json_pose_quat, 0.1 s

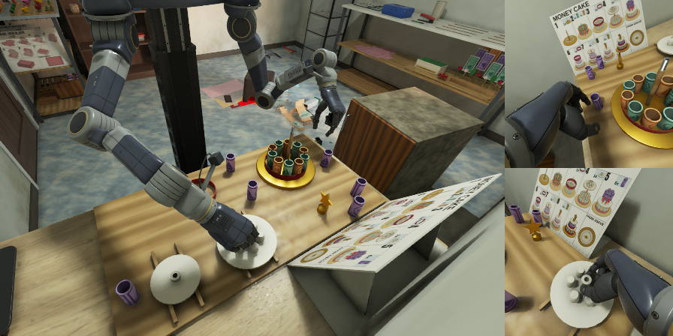R 668 -101 74, -13 40 -91, 92 38 4, 7, tips 15 32 124, 16 63 125, 6 44 74, -10 40 66, -21 39 59. L 468 324 124, 7 -31 -95, -100 -9 -4, 26, tips 15 -18 124, 15 -75 125, 6 -43 74, -10 -40 66, -21 -39 60. Base. Camera 946 -282 607, -60 40 -69, 52 85 5
{"right": {"position": [0.668, -0.101, 0.074], "rotation": [0.170, -0.538, -0.814, -0.136], "gripper": 0.007, "thumb": [0.015, 0.032, 0.124], "index": [0.016, 0.063, 0.125], "middle": [0.006, 0.044, 0.074], "ring": [-0.010, 0.040, 0.066], "little": [-0.021, 0.039, 0.059]}, "left": {"position": [0.468, 0.324, 0.124], "rotation": [0.091, 0.726, -0.669, 0.130], "gripper": 0.026, "thumb": [0.015, -0.018, 0.124], "index": [0.015, -0.075, 0.125], "middle": [0.006, -0.043, 0.074], "ring": [-0.010, -0.040, 0.066], "little": [-0.021, -0.039, 0.060]}, "base": [0.000, 0.000, 0.000]}

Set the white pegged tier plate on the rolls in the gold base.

{"right": {"position": [0.662, -0.092, 0.101], "rotation": [0.169, -0.539, -0.814, -0.137], "gripper": 0.000, "thumb": [0.018, 0.060, 0.113], "index": [0.021, 0.036, 0.114], "middle": [0.006, 0.043, 0.071], "ring": [-0.010, 0.040, 0.063], "little": [-0.020, 0.039, 0.056]}, "left": {"position": [0.468, 0.324, 0.125], "rotation": [0.090, 0.726, -0.669, 0.130], "thumb": [0.015, -0.019, 0.125], "middle": [0.006, -0.043, 0.075], "little": [-0.021, -0.039, 0.059]}}
